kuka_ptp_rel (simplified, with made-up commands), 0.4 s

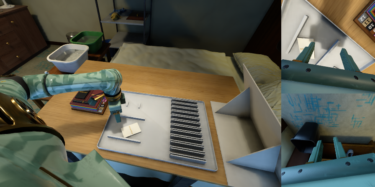R joints -21 18 -14 47 128 27 -73, 23 -442 456, 10 -41 -91, 79 59 -18, 30. L joints 14 69 -24 124 96 -105 36, 345 364 852, 1 0 -100, 60 80 0, 70. Torso joints 324. Base. Head 39 46. Camera 134 51 1361, 54 44 -72, 63 -78 0

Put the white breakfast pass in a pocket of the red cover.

L: PTP_REL {A1 10.58, A2 -11.59, A3 -12.07, A4 1.50, A5 -0.67, A6 -11.53, A7 22.11}
